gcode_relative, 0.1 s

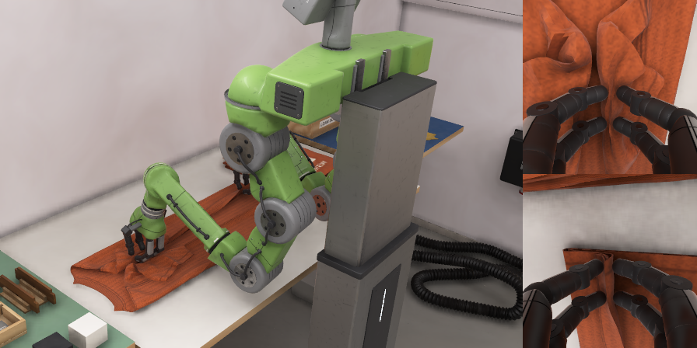R 461 -270 825, 31 0 -95, -95 0 -31, 8, tips 18 -13 145, 18 10 145, -18 11 145, -18 -12 145. L 415 222 832, 32 0 -95, 95 0 32, 8, tips 18 14 145, 18 -10 144, -18 -10 145, -18 11 145. Base. Camera -664 1171 1776, 53 -72 -44, -78 -62 6

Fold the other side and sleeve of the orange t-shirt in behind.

T1 G91 G1 X-2.2 Y0.3 Z0.0 A0.0 B0.6 C0.0 S46.8
T1 M100 (index) 0.0 1.3 -0.1
T1 M100 (middle) 0.0 1.0 0.0
T2 G91 G1 X-1.6 Y-0.1 Z0.7 A0.0 B0.5 C0.0 S47.0
T2 M100 (ring) 0.0 0.9 -0.2
